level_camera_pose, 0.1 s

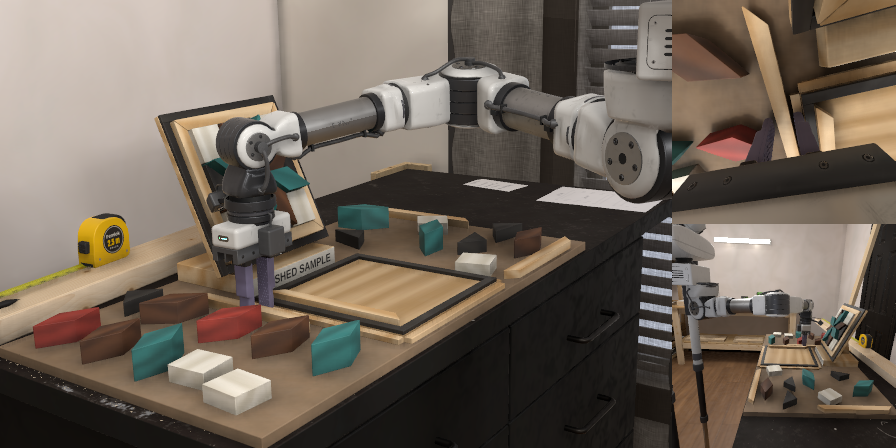R -125 425 1210, 0 100 0, 60 0 80, 28. Base. Camera 460, -1 25 97, 100 4 0
R469606552500600500560500580028 B500500500

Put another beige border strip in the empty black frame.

R469606553500600500560500580013
